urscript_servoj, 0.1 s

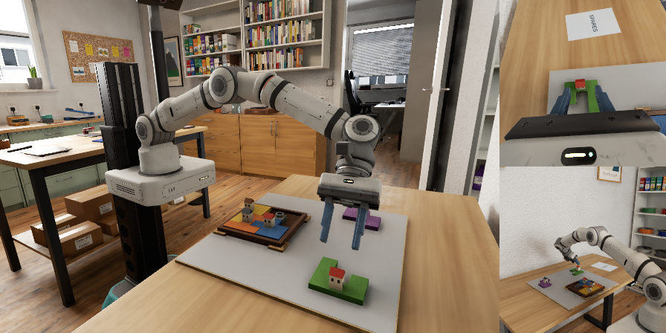R joints 0 64 50 135 -68 101, 808 -144 95, 8 -65 -76, -99 -12 0, 46. Torso joints 411. Base. Camera 964 -606 368, -59 76 -27, 79 61 -4
servoj([-0.0005, 1.1241, 0.8646, 2.3647, -1.1833, 1.7678])
rq_move(148)
set_torso([0.411])
set_base([0.000, 0.000, 0.0000])

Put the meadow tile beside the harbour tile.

servoj([0.0014, 1.1486, 0.8174, 2.3610, -1.1966, 1.7555])
set_base([0.000, 0.000, 0.0001])
